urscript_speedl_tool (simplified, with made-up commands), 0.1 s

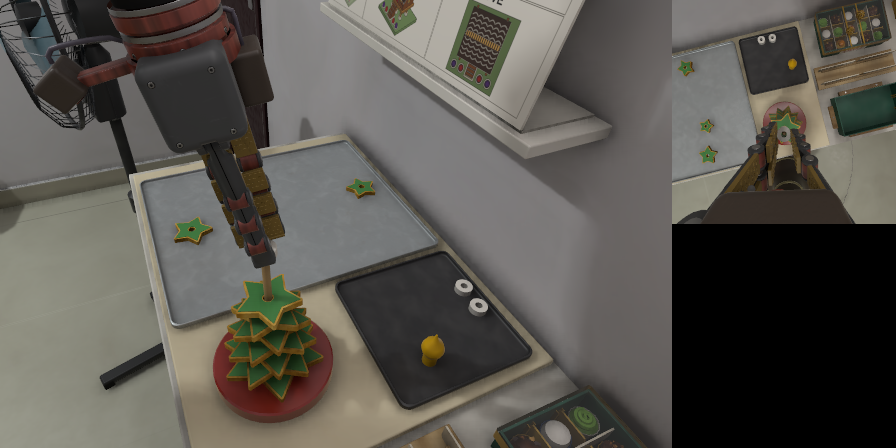R -59 271 294, 20 98 5, 23 0 -97, 20. Camera 497, 3 65 76, 100 -4 0

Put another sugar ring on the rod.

speedl(in_tool([-0.026, -0.001, 0.100, 0.00, 0.00, 0.00]), a=5)
rq_move(221)
